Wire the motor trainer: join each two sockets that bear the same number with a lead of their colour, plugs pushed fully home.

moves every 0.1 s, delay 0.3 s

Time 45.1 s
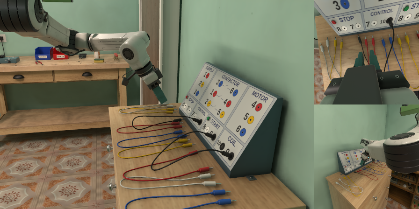C520 R510589502549586513525500403020e409537536

hold
R504509501
R508519503
R513529504
R516534505
R518536505e514515492
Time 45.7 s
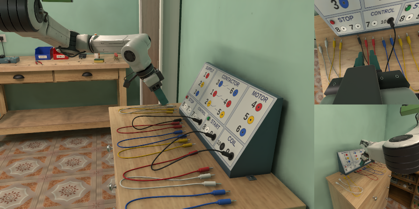C520 R511592502548587513525500403020e410538535

R518535505
R515526503
R510517502
R505509501
R502505501
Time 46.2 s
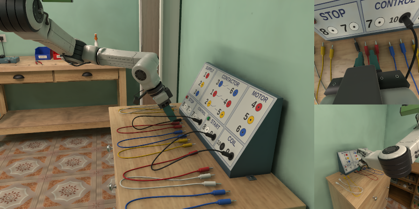C520 R520612505548587513525500403020e417547531

hold
R501500500
R501500500500500500480
R500499500
hold
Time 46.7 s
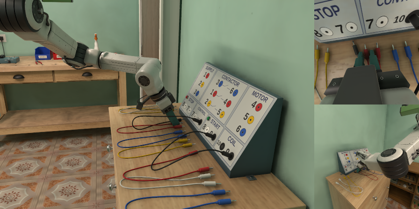C520 R522614506548587513525500403020e418549530

hold
hold
R500500500
hold
hold
